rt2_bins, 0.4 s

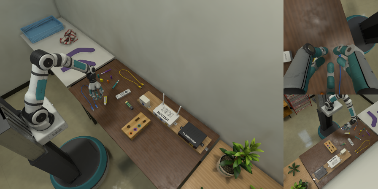R 485 20 880, -21 -38 -90, -33 89 -30, 31, tips 0 -23 147, 22 -7 147, 14 19 147, -14 19 147, -22 -7 147. Base. Camera 195 -902 2049, 39 46 -80, 72 -70 -5

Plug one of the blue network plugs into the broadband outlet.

0 116 167 106 105 118 88 205 128 128 128 128 128 128 128 128 128 128 128 128 128 128 128 128 128 128
